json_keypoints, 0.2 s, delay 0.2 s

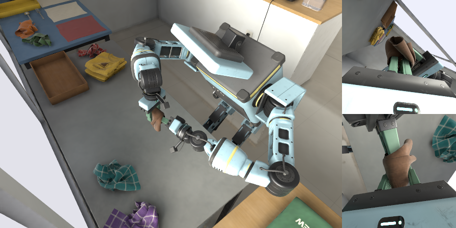R 525 -47 212, 1 -2 -100, 96 27 0, 38. L 517 -25 218, 27 -96 0, 43 12 90, 8. Base. Camera 838 501 954, -39 -52 -76, -80 60 0
{"right": {"points": [523.6, -44.7, 332.2, 496.4, -54.5, 212.1, 552.7, -38.6, 212.3]}, "left": {"points": [483.8, 90.4, 218.3, 522.6, -23.4, 230.2, 510.7, -26.6, 205.3]}, "base": [0.0, 0.0, 0.000]}

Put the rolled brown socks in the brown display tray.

{"right": {"points": [523.4, -44.6, 332.2, 497.5, -54.0, 212.0, 552.1, -38.6, 212.4]}, "left": {"points": [482.8, 92.9, 218.2, 521.9, -20.8, 230.7, 509.3, -24.2, 204.6]}, "base": [-0.1, -0.1, 0.000]}
